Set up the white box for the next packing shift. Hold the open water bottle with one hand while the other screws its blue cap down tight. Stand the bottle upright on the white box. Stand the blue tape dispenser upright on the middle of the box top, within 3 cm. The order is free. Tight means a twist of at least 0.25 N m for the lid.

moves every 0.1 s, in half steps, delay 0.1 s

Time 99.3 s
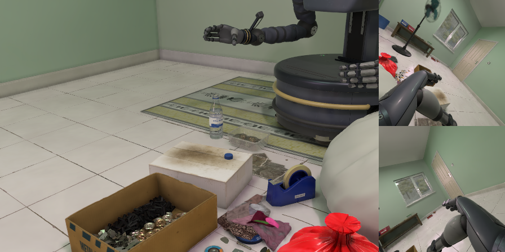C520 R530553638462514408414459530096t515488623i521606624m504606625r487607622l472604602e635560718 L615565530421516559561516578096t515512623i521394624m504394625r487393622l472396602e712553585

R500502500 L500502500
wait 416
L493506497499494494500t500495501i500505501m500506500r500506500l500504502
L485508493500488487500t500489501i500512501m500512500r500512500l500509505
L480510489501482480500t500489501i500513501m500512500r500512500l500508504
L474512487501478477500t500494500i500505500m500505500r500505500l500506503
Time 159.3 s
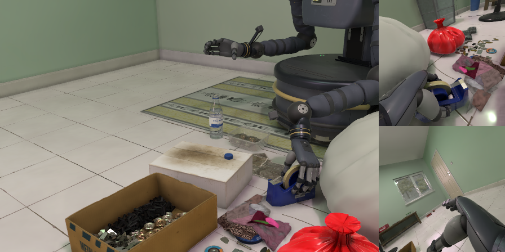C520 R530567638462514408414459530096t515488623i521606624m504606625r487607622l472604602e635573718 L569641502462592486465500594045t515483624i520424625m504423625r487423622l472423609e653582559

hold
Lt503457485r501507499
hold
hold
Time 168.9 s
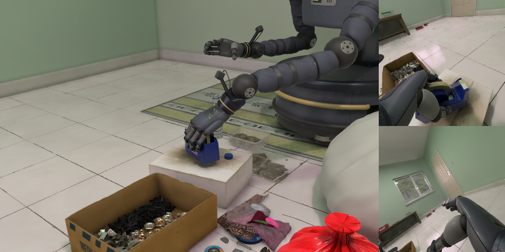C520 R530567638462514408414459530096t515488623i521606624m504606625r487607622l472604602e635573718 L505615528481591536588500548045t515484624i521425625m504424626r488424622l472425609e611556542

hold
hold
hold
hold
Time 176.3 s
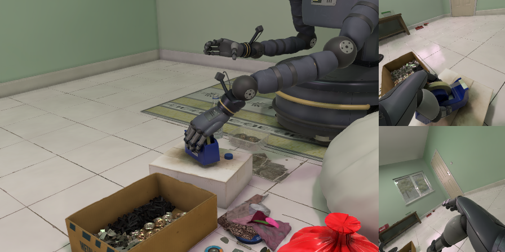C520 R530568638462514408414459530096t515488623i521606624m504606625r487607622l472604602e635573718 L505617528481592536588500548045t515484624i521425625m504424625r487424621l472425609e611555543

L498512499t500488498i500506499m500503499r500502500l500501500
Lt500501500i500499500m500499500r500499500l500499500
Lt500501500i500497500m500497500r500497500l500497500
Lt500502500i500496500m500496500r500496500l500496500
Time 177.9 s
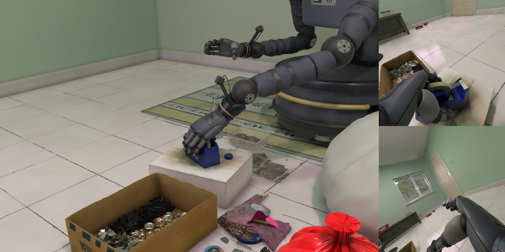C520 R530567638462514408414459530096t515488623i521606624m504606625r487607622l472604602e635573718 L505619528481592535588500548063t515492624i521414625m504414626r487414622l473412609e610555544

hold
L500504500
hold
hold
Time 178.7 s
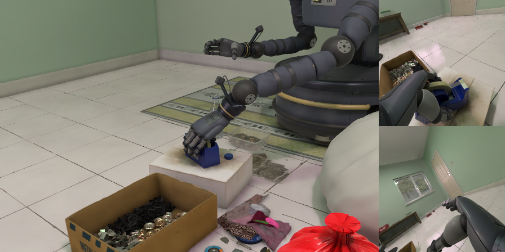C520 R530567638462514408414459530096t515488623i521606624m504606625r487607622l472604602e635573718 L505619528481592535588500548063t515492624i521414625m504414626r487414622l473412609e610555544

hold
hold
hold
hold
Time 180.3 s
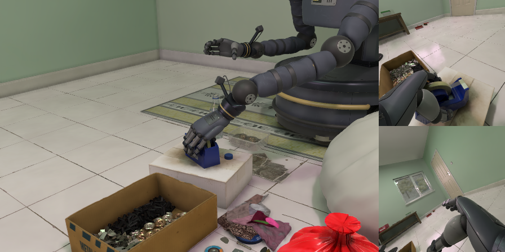C520 R530567638462514408414459530096t515488623i521606624m504606625r487607622l472604602e635573718 L505619528481592535588500548063t515492624i521414625m504414626r487414622l473412609e610555544

hold
hold
hold
hold
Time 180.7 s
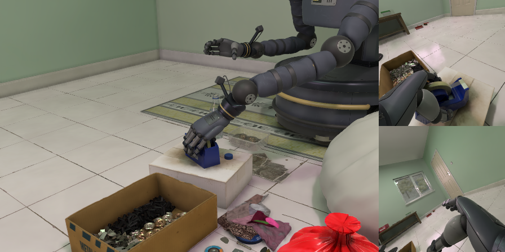C520 R530567638462514408414459530096t515488623i521606624m504606625r487607622l472604602e635573718 L505619528481592535588500548063t515492624i521414625m504414626r487414622l473412609e610555544

hold
hold
hold
hold
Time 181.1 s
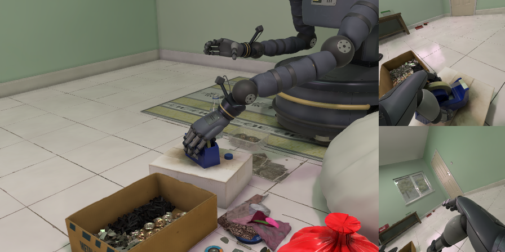C520 R530567638462514408414459530096t515488623i521606624m504606625r487607622l472604602e635573718 L505619528481592535588500548063t515492624i521414625m504414626r487414622l473412609e610555544

hold
hold
hold
hold
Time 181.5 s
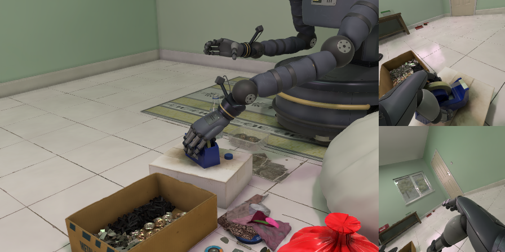C520 R530567638462514408414459530096t515488623i521606624m504606625r487607622l472604602e635573718 L505619528481592535588500548063t515492624i521414625m504414626r487414622l473412609e610555544

hold
hold
hold
hold
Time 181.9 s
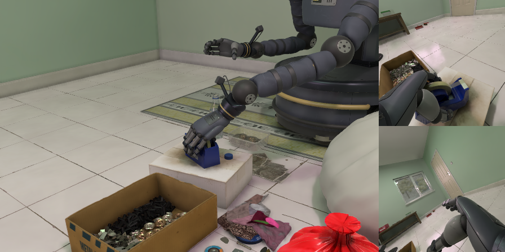C520 R530567638462514408414459530096t515488623i521606624m504606625r487607622l472604602e635573718 L505619528481592535588500548063t515492624i521414625m504414626r487414622l473412609e610555544

hold
hold
hold
hold
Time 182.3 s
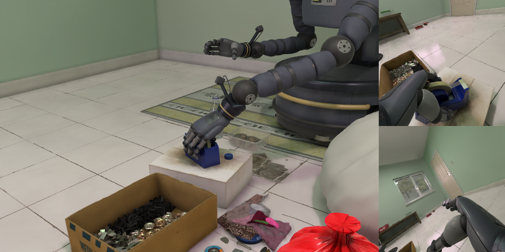C520 R530567638462514408414459530096t515488623i521606624m504606625r487607622l472604602e635573718 L505619528481592535588500548063t515492624i521414625m504414626r487414622l473412609e610555544

hold
hold
hold
hold
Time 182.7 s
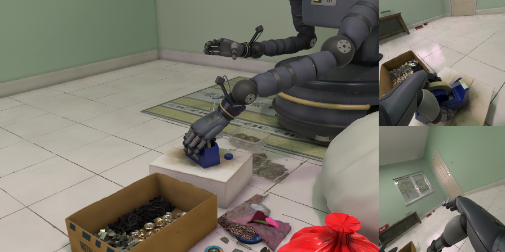C520 R530567638462514408414459530096t515488623i521606624m504606625r487607622l472604602e635573718 L505619528481592535588500548063t515492624i521414625m504414626r487414622l473412609e610555544

hold
hold
hold
hold
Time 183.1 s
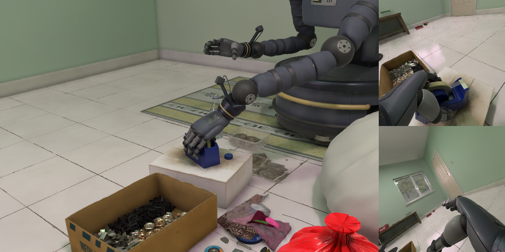C520 R530567638462514408414459530096t515488623i521606624m504606625r487607622l472604602e635573718 L505619528481592535588500548063t515492624i521414625m504414626r487414622l473412609e610555544

hold
L501492496498496499500
L505478491498492496500
L508454484497484495500
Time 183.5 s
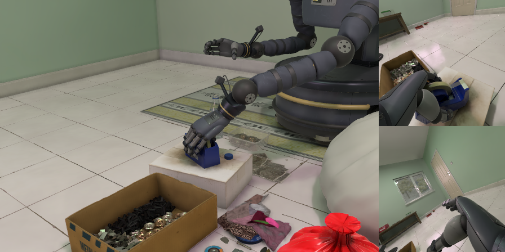C520 R530567638462514408414459530096t515488623i521606624m504606625r487607622l472604602e635573718 L505617528481592534587499550063t515492624i521414625m504414626r487414622l473412609e611556543

L512434479495478493500
L517426475495472491500
R499504502t500504501i500496501m500496500r500496500l500497502 L521432481494466488500t500495500i500504500m500504500r500504500l500504500
R499514504502500494500t500512501i500488501m500488500r500488500l500491505 L523446491493462487500t500488500i500512500m500512500r500512500l500511500
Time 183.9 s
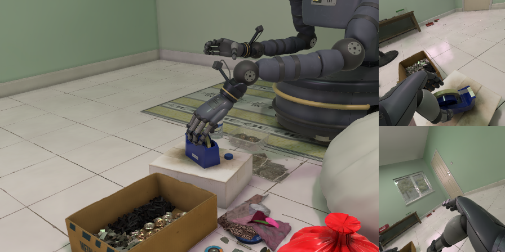C520 R530567638462514408414459530096t515488623i521606624m504606625r487607622l472604602e634573718 L509604523481594528577497564063t515492624i521414625m504414626r487414622l473412609e617557538

R500528510506500489500t500511501i500487501m500488500r500488500 L526464500493460487500i500505500m500503500r500506500l500505500
R500550518511500480500t500506500i500495500m500495500r500495500l500497502 L528482507493460487500t500498500i500502500m500502500l500500499e496502505
R500570526514500473500t500502500r500496500l501497501 L528494513494460485500t500497500i500503500m500504500r500503500l500503500e490500510
R497582529518500468500t500510501i500496500m500497500 L527506514494460485500t501486498i500510499m500507499
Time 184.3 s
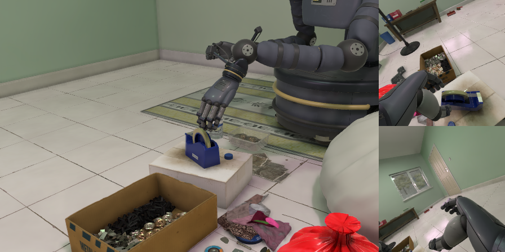C520 R530575641464523409410468528080t515499624i521594626m504595625r488595622l472597606e635571722 L515596523483597517554494584048t515483624i521421625m504420626r487421622l473418609e617558539

R497586529519500467500t500502500i500498500 L526516516491460485500t500498500i500503500m500503500r500503500l500503500
R495592525517500467500t500509500i500496500m500497500 L526530516493460484500t500491498i500506499m500504499r500502500l500502500
R495598516517500467500t500497500i500501500m500499500 L526540516494460485500t499506501i500498500m500501500r500501500
R492602501516498471500t500497500l499503499 L526550513493460487500
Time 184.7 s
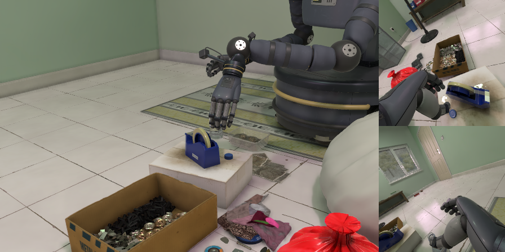C520 R529598647474544414404490524070t515506625i521591626m504593625r488593622l473591608e631570726 L521601526491599507522495598032t515475623i521429625m504427625r487425622l473423609e612559546

R490602484512498479500 L524558512493462487500m500499500
R488596470509500486500 L521564512493464487500
R489582463506500492500 L517564511494470488500
R491558467 L511552506496482492500
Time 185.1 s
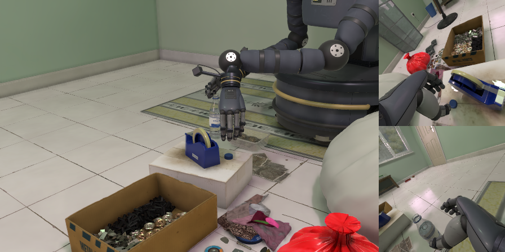C520 R527616643480552417403499523075t515502625i521592626m504592625r488593622l473593608e624575720 L526613528498600501497499600039t515480624i521426625m504426625r487425622l473424609e606559555

R493534477 L504536501
R497516487 L500520500
L500508500500500500500
hold
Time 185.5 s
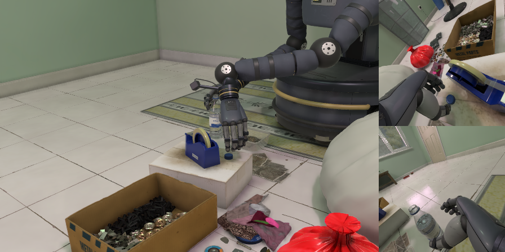C520 R526623638480553417403500523075t515502625i521592626m504592625r488593622l473593608e623577716 L527619528501600500492500600039t515480624i521426625m504426625r487425622l473424609e605558557

hold
hold
hold
R500504500
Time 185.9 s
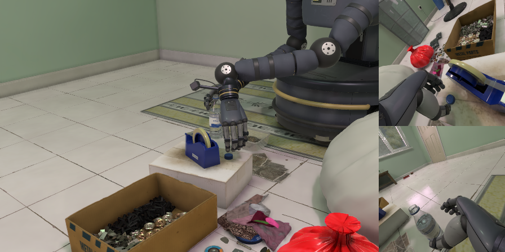C520 R526623638480553417403500523075t515502625i521592626m504592625r488593622l473593608e623577716 L527619528501600500492500600039t515480624i521426625m504426625r487425622l473424609e605558557

hold
hold
hold
hold
